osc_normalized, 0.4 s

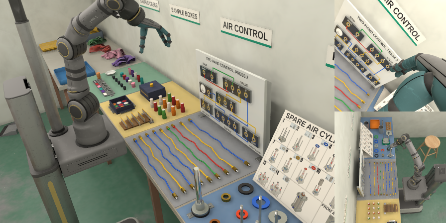R 314 -238 543, 0 0 -100, 100 0 0, 81, tips 13 -10 103, 18 89 104, 3 90 105. Base. Camera -108 -1256 881, 35 81 -48, 88 -45 -12

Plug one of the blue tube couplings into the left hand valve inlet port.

[0.175, 0.205, -0.269, 0.000, 0.000, 0.000, -0.64, 0.000, 0.072, 0.007, 0.000, -0.071, 0.007, 0.000, -0.079, 0.000, 0.000, 0.000, 0.000]
